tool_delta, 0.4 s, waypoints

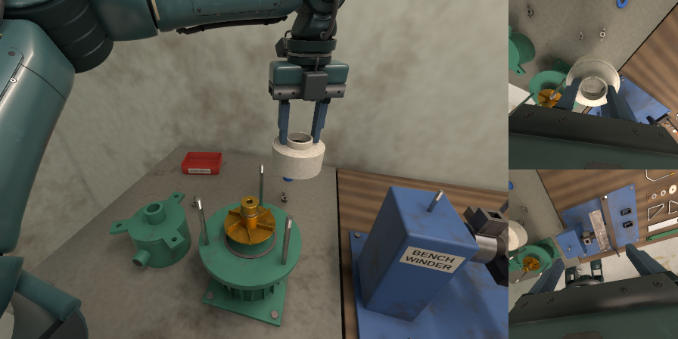R 330 37 206, 0 100 0, 93 0 -36, 110. L 81 176 364, 0 100 0, 99 0 11, 48. Base. Head 21 34. Camera 418, 0 57 82, 100 0 0

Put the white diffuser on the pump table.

R500500500 L503502628500500500490 B500500500
